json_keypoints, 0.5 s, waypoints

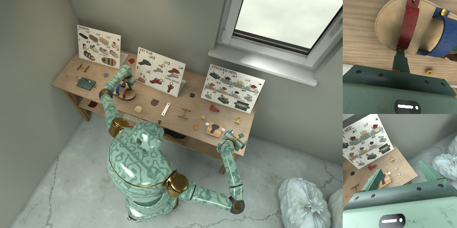R 565 -302 328, 82 0 -58, 1 -100 1, 99. L 449 643 52, -2 0 -100, -29 96 1, 0. Base. Camera -97 -389 1589, 34 34 -88, 70 -72 -1
{"right": {"points": [466.8, -302.5, 397.3, 564.6, -242.9, 327.8, 565.3, -361.9, 328.6]}, "left": {"points": [451.2, 642.9, 171.8, 445.9, 652.7, 51.9, 451.7, 633.6, 51.8]}, "base": [0.0, 0.0, 0.000]}

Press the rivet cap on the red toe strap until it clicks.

{"right": {"points": [466.9, -302.7, 397.2, 564.7, -243.0, 327.7, 565.4, -362.0, 328.5]}, "left": {"points": [451.0, 643.1, 156.8, 445.7, 652.6, 36.9, 451.5, 633.5, 36.8]}}
